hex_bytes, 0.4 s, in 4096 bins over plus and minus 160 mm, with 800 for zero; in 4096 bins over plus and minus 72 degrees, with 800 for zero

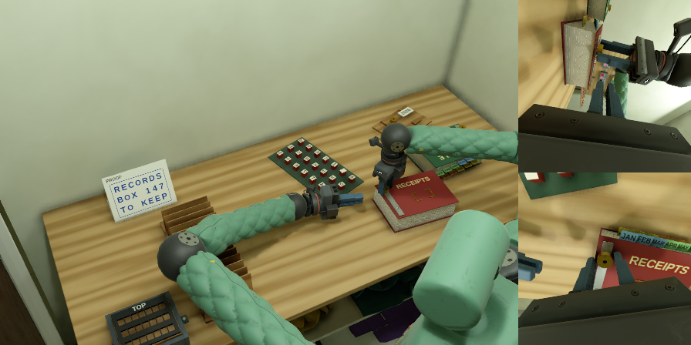R 397 1299 1262, 0 100 0, 71 0 71, 33. L 302 1286 1201, 99 0 16, 0 -100 1, 7. Base. Camera 1388, 0 70 72, 100 1 0

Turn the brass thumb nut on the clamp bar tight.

8058057FA80380A301B30800800800800800800EC9800800800
